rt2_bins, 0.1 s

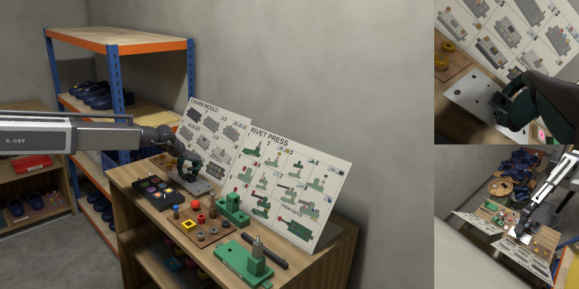R 804 -25 49, 0 0 -100, 99 11 0, 41, tips 15 20 121, 24 75 123, 7 76 123, -8 32 78, -18 32 70. Base. Camera 252 -1070 704, 50 76 -40, 84 -55 1

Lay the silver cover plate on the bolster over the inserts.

0 128 128 127 128 128 128 140 128 128 128 128 128 128 128 128 128 128 128 128 128 128 128 128 128 128
